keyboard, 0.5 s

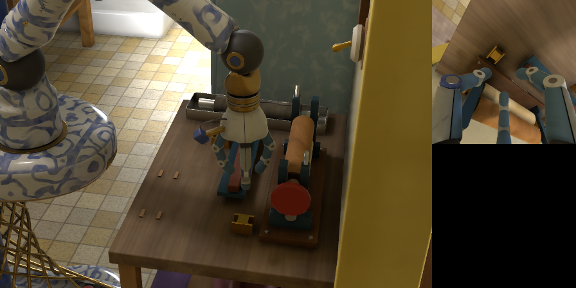R 51 723 1009, 4 100 1, -1 -1 100, 47, tips 0 -32 146, 26 15 145, -28 16 146. Base. Camera 840, 0 55 84, 100 0 0

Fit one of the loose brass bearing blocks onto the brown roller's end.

> a25 f48 s18 k2 q17 l1 z5 thumb 0 1 -1 index 1 0 0 middle 1 0 0
